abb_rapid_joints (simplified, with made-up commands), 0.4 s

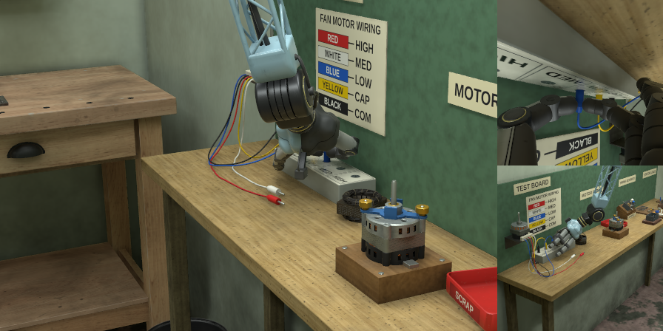R joints 35 82 10 82 -74 -40 -77, 847 -207 62, 71 39 -58, -49 87 -2, 6, tips 0 -16 159, 30 95 177, 0 13 160, -30 95 177. Torso joints 846. Camera -239 -1357 522, 59 76 -29, 78 -62 -3
MoveAbsJ [35.2,82.3,9.6,82.3,-74.2,-39.7,-76.6], v10, fine, tool0;
g_MoveTo 5.8;
Set_thumb [0.0,-16.0,158.5];
Set_index [30.3,94.6,176.6];
Set_middle [0.0,13.1,160.2];
Set_ring [-30.3,95.2,176.5];
Set_torso [845.8];

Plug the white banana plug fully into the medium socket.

MoveAbsJ [36.9,80.7,8.7,85.7,-74.1,-41.4,-78.4], v80, fine, tool0;
g_MoveTo 23.5;
Set_thumb [0.0,-25.5,157.6];
Set_index [30.3,117.0,163.0];
Set_middle [0.0,23.6,160.2];
Set_ring [-30.3,116.5,162.7];
